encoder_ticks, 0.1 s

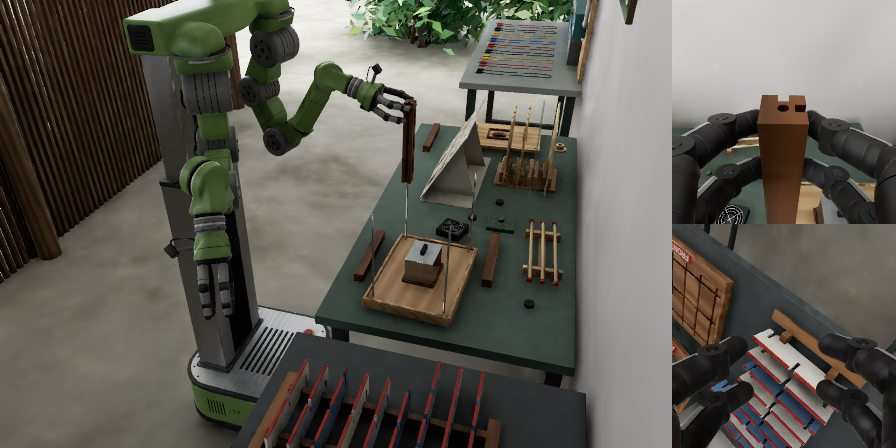R joints 62 -12 73 69 141 117 -39, 328 -666 351, 27 -50 -82, -38 73 -57, 46, tips 18 -31 146, 18 31 147, -18 31 147, -18 -31 147. L joints -15 -29 44 132 143 90 -111, 504 129 461, 95 -7 -31, -8 -100 0, 21, tips 19 17 146, 18 -20 146, -18 -19 146, -18 18 146. Torso joints 739. Base. Camera 851 -1400 1085, -30 79 -54, 94 33 -4
2756,1906,2882,2834,3653,3377,1602,46,18,-31,146,18,31,147,-18,31,147,-18,-31,147,1878,1716,2548,3553,3673,3076,787,21,19,17,146,18,-20,146,-18,-19,146,-18,18,146,739,0,0,2048

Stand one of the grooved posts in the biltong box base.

2757,1906,2882,2835,3653,3377,1602,46,18,-31,147,18,31,147,-18,31,147,-18,-31,147,1880,1688,2436,3574,3725,2928,865,6,19,-13,129,18,24,118,-18,25,118,-18,-24,119,739,0,0,2048
